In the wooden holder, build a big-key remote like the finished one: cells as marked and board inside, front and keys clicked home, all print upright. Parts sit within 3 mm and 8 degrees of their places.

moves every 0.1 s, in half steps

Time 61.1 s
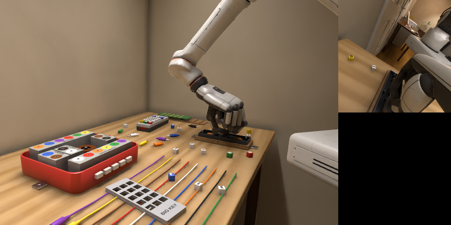C512 R552568454516599500587486452000t524552655i528568651m509564589r486561579l468560572e571440417

R534512480494502494500t506533479i504484487
Ri504486488l501500500
R528510482r499500500
Rm500500501
Ri504487489
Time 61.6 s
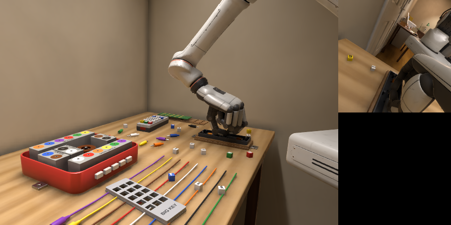C512 R552568454517599499586484452000t524549655i528566650m509564588r486562579l468560572e571441418

Rt505534480i503489490r500500501l501500501
R528506482t503521489i501502498m500500503r500499502l501499502
R528504482t500497497i497523505m500498510r500498506l501497508
R526502484t499484501i496530507m500496512r500496512l502495509
R520502488t500485501i495531507m499499512l501498509
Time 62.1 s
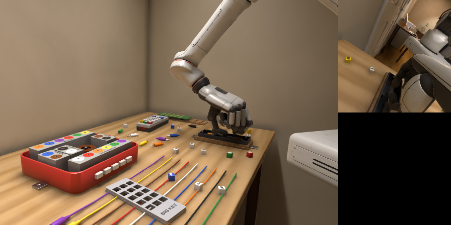C512 R555568453518598498586483452013t523538655i527585654m509562598r486559586l469556579e571440417

R512500492500502500500t500490501m499500508l501499505
R506500496500500504500t500495499r500500503
R504500498502500506500i499501500r500500502l501500502
R504500498504500508500t500499499
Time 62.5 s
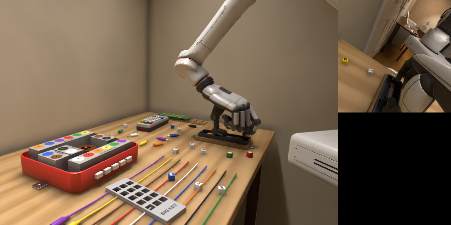C512 R556568452515599499586486451031t523529655i524601657m508562605r486557593l470555584e573438416

R504498498504500512500t500502500
R506496498504500512500t500504500i500499500
R506496500504500512500
R504498498504500510500
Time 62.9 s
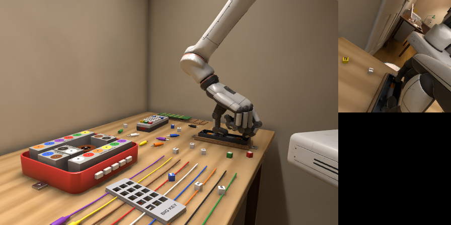C512 R556568452508600502587494451028t523532655i523600657m508562605r486557594l470555585e577433414

R506500498504500508500
hold
R504500498500500502500
hold
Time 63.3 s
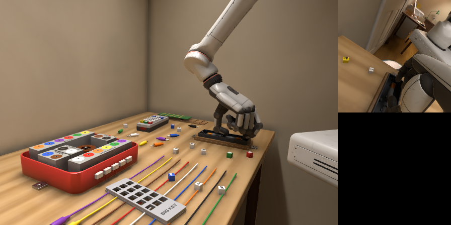C512 R557568452503600505587500451026t523533655i523600657m508562605r486557594l470555585e579431413

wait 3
R500498500
hold
hold
R502496500
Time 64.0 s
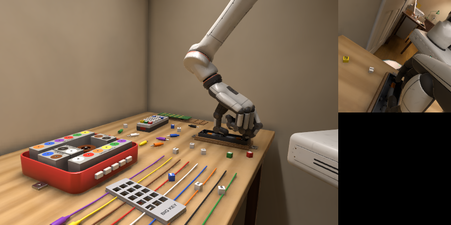C512 R556568452503600504587500451026t523533655i523600657m508562605r486557594l470555585e579432413

R500494502
R498494504
R498498504500500502500
R500502502
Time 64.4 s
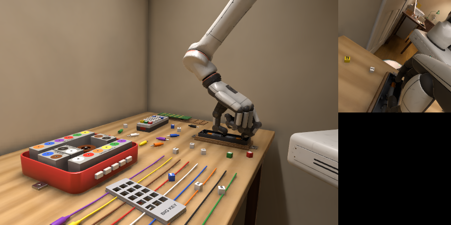C512 R555567453502600504587500451026t523533655i523600657m508562605r486557594l470555585e579432413

R502504502
R502504500
R502504498
R502502498
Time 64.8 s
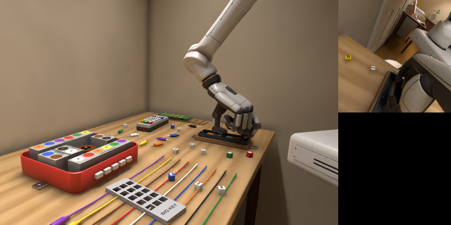C512 R555569453502600504587500451026t523533655i523600657m508562605r486557594l470555585e579432414

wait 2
Rt500502500i500499500
R502500500t501505499i501497499m500500499r500500499l500500499
Rt500504500i500498500m501500500r500499500l500501500
Ri500498499l500500499
Rt501506498i501494498m500500497r500500497l500501498
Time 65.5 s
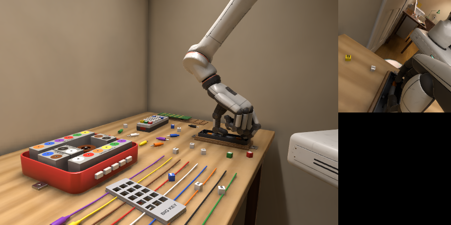C512 R555569453502600504587500451023t523535655i523599656m509562605r486557593l470556584e578432414

Rt501510497i502490496m500499495r500500496l501500496
Ri502489496r500500496l501501496
Rt501511497m500500495r500500496l501501496
Rm500500495r500500496l501501497
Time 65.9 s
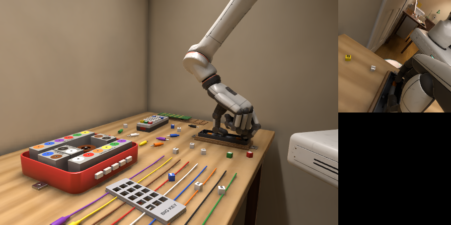C512 R555569453502600504587500451023t524535655i524599656m509561600r486557589l470557580e578432414

Rr500501496l501501497
Rm500500496r500501496l500501497
R502496500m500500496r500501496l500501497
R502494500
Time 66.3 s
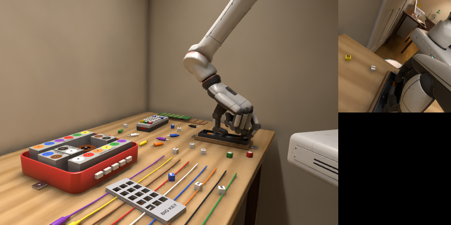C512 R555569453502600504587500451023t524535655i524599656m509561594r486558584l470558576e579432414

R502492500m500501496r499501497l500501497
R504490498
R504488498
R502490498t500493502i499506503m500500515r500499513l501497511
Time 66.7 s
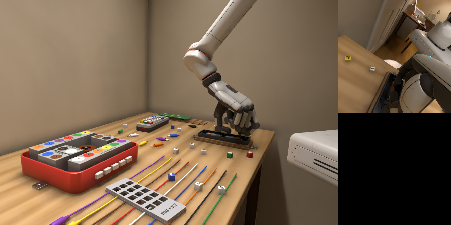C512 R555567453502600504587500451008t525546652i525589653m509562590r486558581l469559573e579431413

hold
R502498500
hold
hold
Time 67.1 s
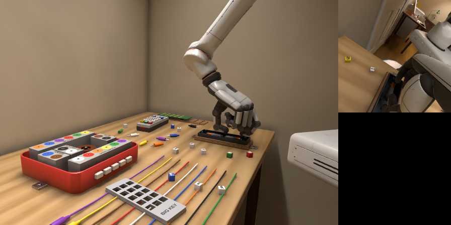C512 R555567453502600504587500451020t524537654i524596656m509562605r486557594l470556584e579431413

R500500500498500496500t499497500i499503500
R498500500496498494500t499497500i499504500l500499500
R500504500
R502504500
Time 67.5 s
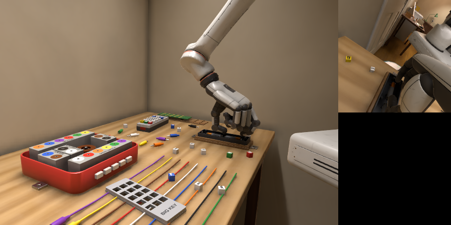C512 R555567453505600503588497452025t523534654i523600656m509562605r486557594l470555584e578433414

R502506500
R502506498500500500500
R502504498
R502502500
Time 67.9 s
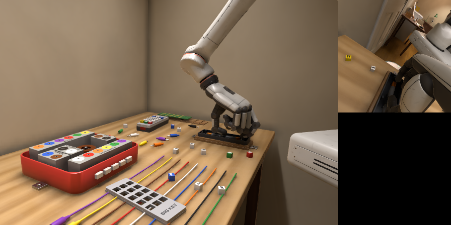C512 R555568453505600502588497452025t523534654i523600656m509562605r486557594l470555584e577434415

hold
hold
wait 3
R504498498
hold
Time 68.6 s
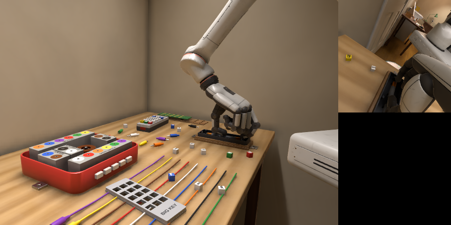C512 R555569453505600502588497452025t523534654i523600656m509562605r486557594l470555584e577434415

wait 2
Rt501504500i501495500
hold
Rt500503500i500501500
Rt500506499i500498499m500500499r500500499l500501499
Rt501509497i501494497m500499495r500500496l501501496
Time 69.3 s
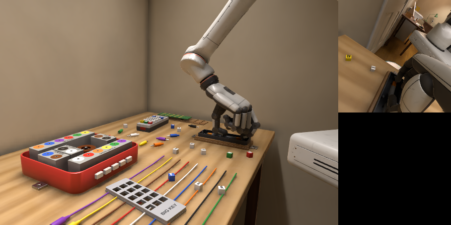C512 R555569453505600502588497452023t524536655i524600656m509562605r486557593l469556584e577434415

Rt501510497i501490497
Rm500500495r500500496l501501496
Rm500500495r500500496l501501496
Rr500500496
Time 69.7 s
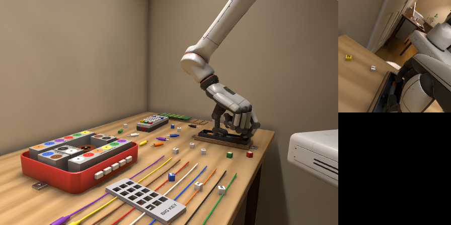C512 R555569453505600502588497452023t523536655i523599657m509562598r486557588l470557578e577434415

Rm500500496r500501496l500501497
Rm500500496r500501496l500501497
hold
Rm500500496r500501496l500501497
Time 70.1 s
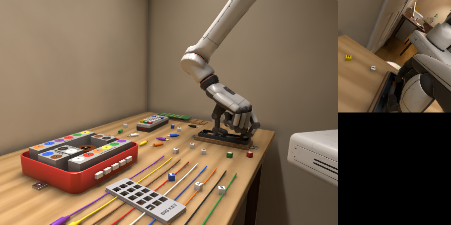C512 R555569453505600502588497452023t523536655i523599657m509561593r486558583l470558575e577434415

hold
R502496500m500501497r499501497l500501498
R502494500
R502492498m500502498r499502499
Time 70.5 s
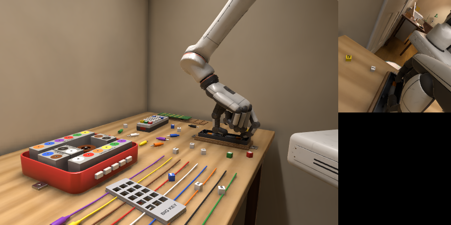C512 R555568453505600502588497452023t524536655i523599657m509562590r486559580l469559573e577434415

R502492498
hold
hold
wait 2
R500496500
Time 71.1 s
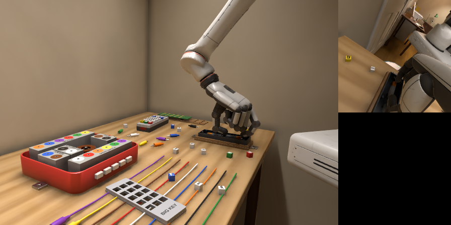C512 R555567453505600502588497452024t524536655i523599657m509564589r485560580l469559573e577433414

R500494500
R502494500
hold
hold
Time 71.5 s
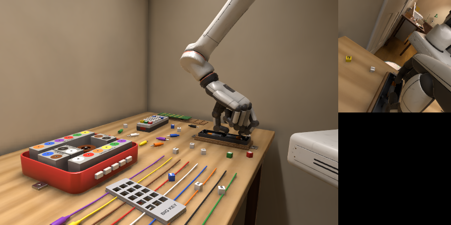C512 R555567453505600502588497452012t524544653i525591654m509564589r485560580l469559573e578433414

R502498498t500504499i500498499r500501499
Rt499493503i499505503m500499512r500497510l501497508
Rt499492503r500497510
hold
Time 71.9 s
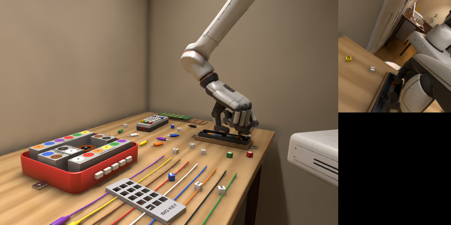C512 R555567453505600502588497452015t524541654i524594656m509562598r486557588l470556579e578433414

Rm500499507r500500503l500500502
Rt500496500i500503500r500500503l500500502
R502496500t500495500i500505500r500500503l500500502
R504496498500500502500r500500503l500500502
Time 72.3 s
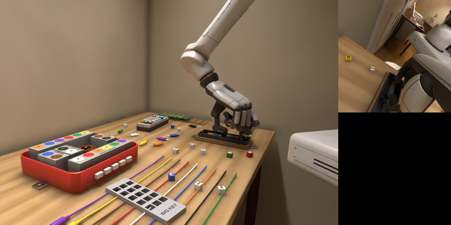C512 R555567453505600502588497452022t524536655i524597657m509561605r486557592l469556582e578433414

R506496498502500504500l501500502
R508498496504502506500i499501500
R506500496l501499501
R506502498502500504500
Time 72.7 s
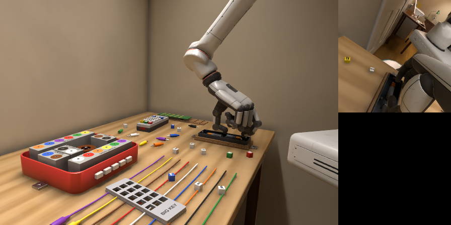C512 R556566453502600504587500451026t524533655i523600657m509561605r486557594l470556584e580431413

R504506500
R502508500
R502508500
hold
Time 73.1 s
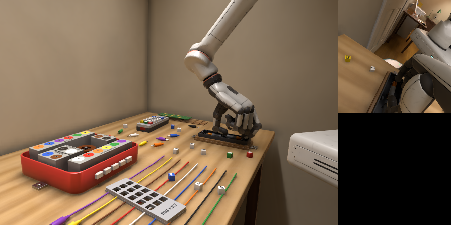C512 R556568453501600505587501451026t524533655i523600657m509561605r486557594l470555584e579431413

R502500498
hold
hold
hold
R502496500498500498500
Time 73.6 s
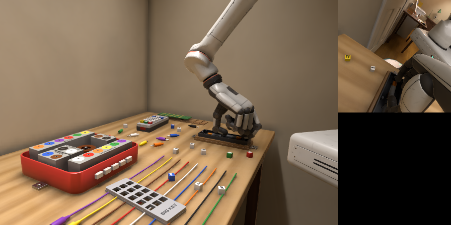C512 R556568453501600504587501451026t524533655i523600657m509561605r486557594l470555584e579431413

R502496500498500496500t499500499
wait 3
Rt501504501i500497500
Rt501503500i500498499
Rt501506499i501495498m500500498r500500498l500501498
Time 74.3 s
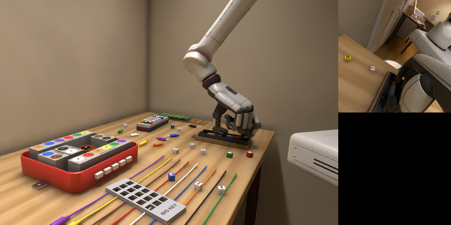C512 R556568453503600504587499451024t523534655i523599657m509561605r486557594l470555584e579432414

Rt501505499i501497499m500500496r500500496l500501497
Ri501496499m500500496r500500496l501501496
Rt501506499m500500496r500500496l501501497
Rt501507498i501495498m500500496r500501496l500501497
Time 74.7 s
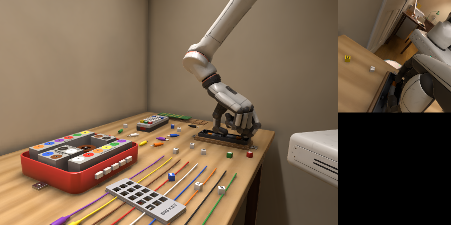C512 R556568453503600504587499451024t523535655i524599656m509561600r486557589l470557580e579432414

Ri501494498m500500496
hold
Rt501509498i501493498m500501497r500501497l501500498
hold
R502498500498500500500t501510497i501492497m500501498r500501497l501500498
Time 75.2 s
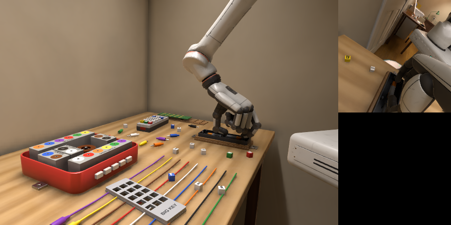C512 R556568453503600504587499451024t523535655i524599656m509562595r486558585l470557577e579432414

R502500500498500496500i501491497
R502500500496500494500t501511496
R500500500496500492500t501512496i501490496m500500499
R500500500494500490500i502489496
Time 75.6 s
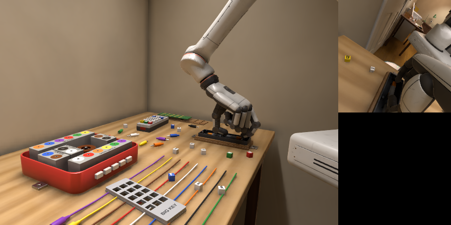C512 R556568453506600501587496451024t523535655i524599657m509563594r486559584l470557576e577434415

R500500500494500490500
R500500500494500490500t501513496i502488495m500500499r499501499l500501499
R502500498494500488500t502514496i502490497
R504498498494500488500t501500501i499506504m500500509r500499506l500499505
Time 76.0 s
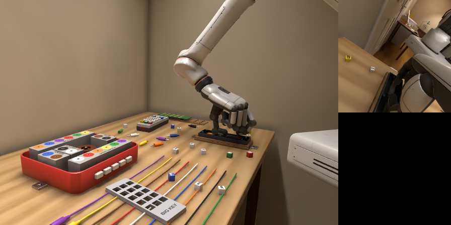C512 R555568453515599496586486452015t524539654i526587652m509563593r486559583l469558575e573439418

R506498496496500490500m500500509
Rm500500509r500499505
R504502498m500500505r500500503l500500502
Rr500500503l500500502
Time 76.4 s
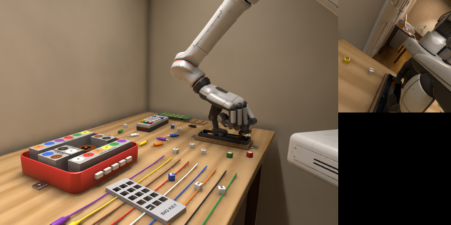C512 R555567453519598495586481452020t524537655i524594657m509562604r486558589l469557581e571441419

R502498500500500500500t500502501r500500503l500500502
Rt500502501r500500503l501500502
Rt500503500r500499502
Rl501499501
Rl501499501
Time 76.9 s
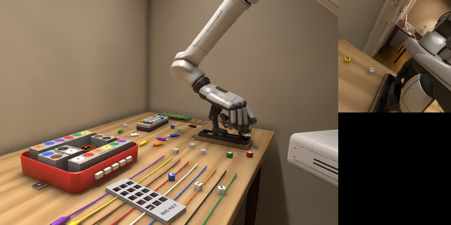C512 R555567453519598495586481452019t524537655i524594657m509562605r486557594l470556584e571441419

Ri500501500
Rt499497499i499506499
Rt499496499i499505500
Rt499496499i499504500
Rt500496500
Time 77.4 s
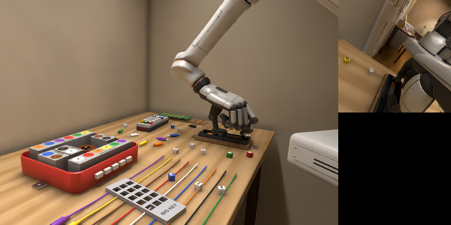C512 R555567453519598495586481452025t523535654i523600656m509562605r486557594l470556584e571441419

Rt500497500
hold
R502498498502500502500t500498501
R502498498502500504500t500498501
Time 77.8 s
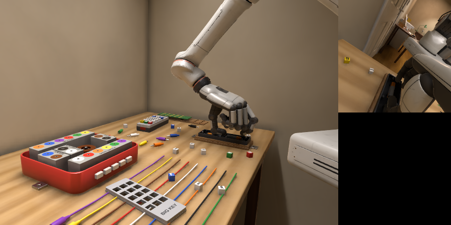C512 R555567453518598496586483452027t523532654i523600656m509562605r486557594l470556584e571441418

R506498498504500508500
R508500498506500514500t500500501
R508502496508500518500t500501500
R508502494510500518500
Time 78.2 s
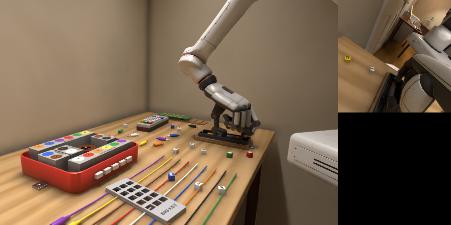C512 R556568453507600501587494451027t523532655i523600656m509562605r486557594l470556584e576436416

R508500496508500514500
R504500498
R502500500
hold
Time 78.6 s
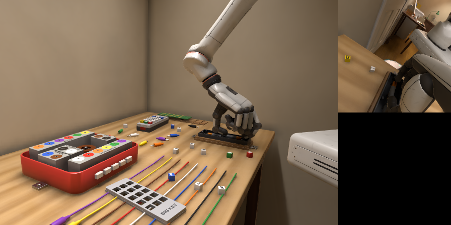C512 R556568453503600503587499451027t523532655i523600656m509562605r486557594l470556584e579432414

hold
Rt501505500i501497500
Rt500504500i500498500
Rt501506499i501496499m500500498r500501498l500500498
Rm500500496r500501496l500500497
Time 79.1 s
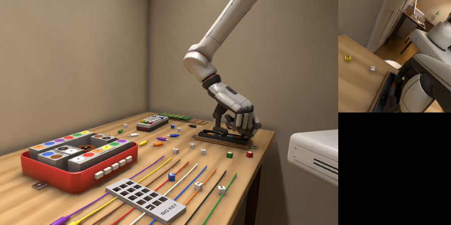C512 R556568453503600503587499451025t523534655i524598656m509562604r486557593l470556583e578432414

Rm500500495
Ri500497499r500500497l500501498
Rr500500498
Rm500500499l500501499
Rt501506498i501496499m500500498r500501498l501500499
R504498498
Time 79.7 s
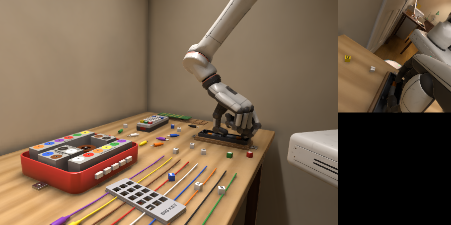C512 R556568453503600503587499451025t523534655i524598656m509562599r486558589l470557580e578432414

R504496498t501508498i501495498m500500498r499501497l501500498
R504494500
R504494500t501509498i501494498m500500497r500501497l500501498
R504494498t501510497r500501498l500501498
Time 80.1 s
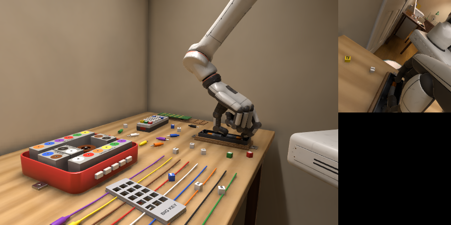C512 R556568453503600503587499451024t524534655i524598656m509562597r486559586l470557578e579432414

R502492498i501493498m500500497r500501498
R504494498t501511497i501495499r500501498l500500498
R506494496t501511497i500496499m500501498r500501498
Rt501512497i500496499m500501497r500501498l501501498
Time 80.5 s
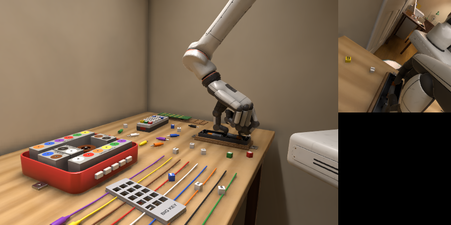C512 R555566453503600503587499451017t524538655i525589654m509563594r486560583l469558576e579431413

Rt500501500i499506503m499500509r500498506l500499505
Rm500500509r500498506
Rm500500509
Rm500499505r500500503l501500502
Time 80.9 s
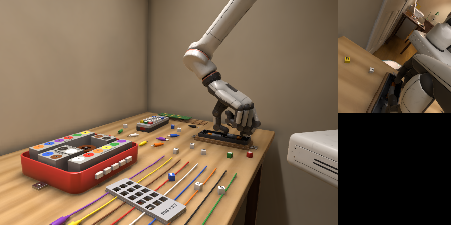C512 R556566453503600503587499451022t524536656i524595657m509563602r486558588l469557580e579431413

Rr500500503l501500502
R502498500t501504499l501500502
Rt501505499m500500501r500500503l500500502
Rr500499502l500499502
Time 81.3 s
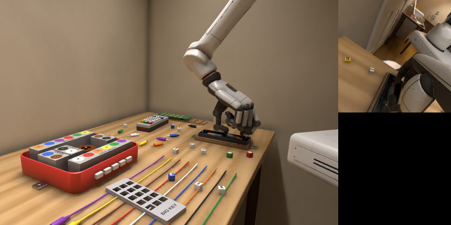C512 R556566453503600503587499451020t524536655i524595657m509561605r486558592l469557583e579431413

Rt501505498r500499502
Rl501499501
Rt500499498i499505499
Ri499505500
